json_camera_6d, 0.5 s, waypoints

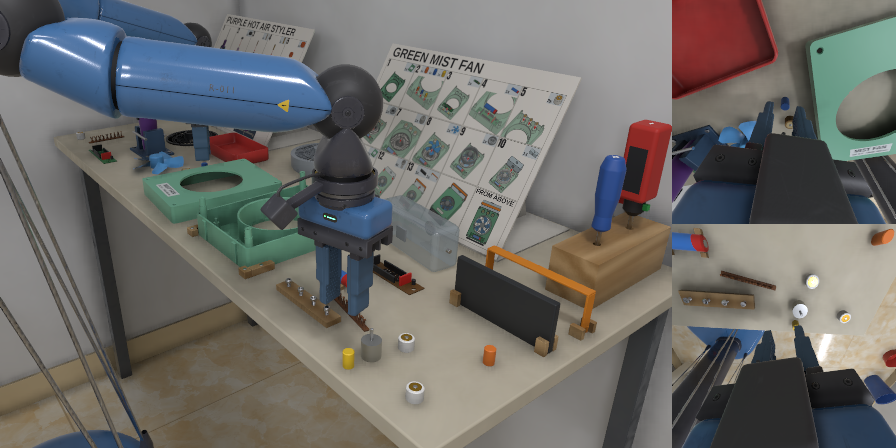R 9 82 701, 0 91 42, 79 26 -56, 30. L -281 -152 1286, 0 91 42, 13 42 -90, 30. Base. Camera 451, 0 -91 -42
{"right": {"position": [0.009, 0.082, 0.701], "rotation": [0.616, -0.334, 0.713, 0.788, 0.260, -0.559], "gripper": 0.030}, "left": {"position": [-0.281, -0.152, 1.286], "rotation": [0.991, -0.055, 0.120, 0.132, 0.415, -0.900], "gripper": 0.030}, "base": [0.000, 0.000, 0.000]}

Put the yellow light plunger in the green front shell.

{"right": {"position": [0.013, 0.113, 0.688], "rotation": [0.755, -0.280, 0.593, 0.656, 0.321, -0.683], "gripper": 0.030}, "left": {"position": [-0.281, -0.152, 1.286], "rotation": [0.991, -0.055, 0.120, 0.132, 0.415, -0.900], "gripper": 0.030}, "base": [0.000, 0.000, 0.000]}
